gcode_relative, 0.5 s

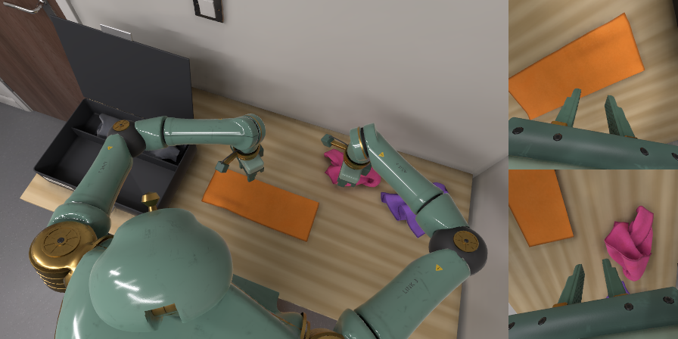R 532 -218 948, 1 0 -100, 100 0 1, 30. L 458 51 924, -5 -2 -100, 64 76 -5, 39. Base. Camera 76 -100 1838, 39 13 -91, 36 -93 2

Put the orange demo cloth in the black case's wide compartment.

T1 G91 G1 X12.6 Y-23.1 Z2.6 A-0.2 B-3.7 C0.1 S29.9
T2 G91 G1 X-17.2 Y-35.7 Z-9.0 A0.9 B-1.9 C18.7 S39.5
